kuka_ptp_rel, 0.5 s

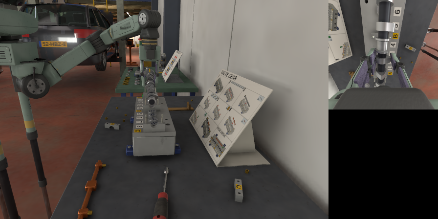R joints -39 119 80 83 62 103 -143, 738 -76 226, 0 1 -100, -100 -5 0, 37. Torso joints 602. Base. Camera 716 -985 418, 9 94 -33, 100 -9 2

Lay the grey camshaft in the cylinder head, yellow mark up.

PTP_REL {A1 -0.61, A2 -3.45, A3 2.96, A4 5.30, A5 2.74, A6 -5.17, A7 -3.25}
GRIP(0.4)
SET_torso({t1 1.4})
